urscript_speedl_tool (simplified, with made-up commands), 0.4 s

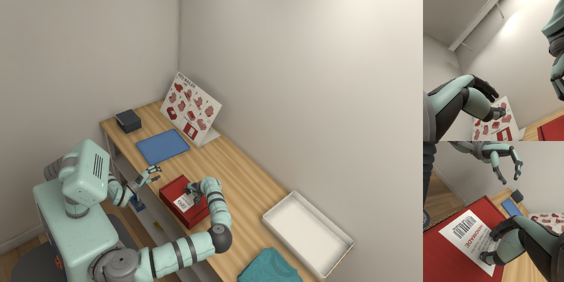R 27 1125 745, 0 100 0, -68 0 73, 34, tips 12 16 104, 17 63 105, 3 62 105. L -134 1046 806, 73 37 57, -16 91 -38, 22, tips 13 -22 105, 17 -57 105, 3 -57 105. Base. Camera 2012, 8 70 71, 99 -11 0

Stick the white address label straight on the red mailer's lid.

right: speedl(in_tool([0.045, -0.001, -0.010, 0.00, 0.00, 0.00]), a=5)
right: rq_move(136)
right: set_thumb([0.000, -0.003, -0.001])
right: set_index([0.000, 0.000, 0.000])
right: set_middle([0.000, 0.000, 0.000])
left: speedl(in_tool([0.000, 0.000, 0.000, 0.00, 0.00, 0.00]), a=5)
left: rq_move(22)
left: set_thumb([0.000, 0.057, -0.001])
left: set_index([0.000, -0.052, 0.001])
left: set_middle([0.000, -0.055, 0.000])
set_base([0.000, 0.000, 0.000])
